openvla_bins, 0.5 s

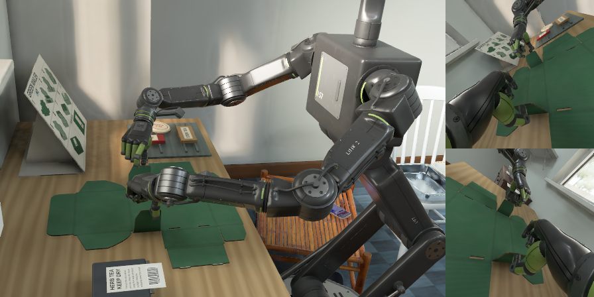R -240 58 1412, -11 99 11, -8 10 -99, 25, tips 18 20 105, 16 77 107, 6 44 74, -10 40 66, -21 39 60. L -193 147 1232, -25 73 64, 49 66 -56, 25, tips 18 -21 105, 16 -77 108, 6 -44 74, -10 -40 66, -22 -39 60. Base. Camera 739, 7 -90 -42

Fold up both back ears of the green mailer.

133 142 99 60 126 136 75 127 126 129 128 128 128 128 128 128 128 128 128 128 128 128 117 114 156 183 111 162 75 128 130 129 128 128 128 128 128 128 128 128 128 128 128 128 128 128 128
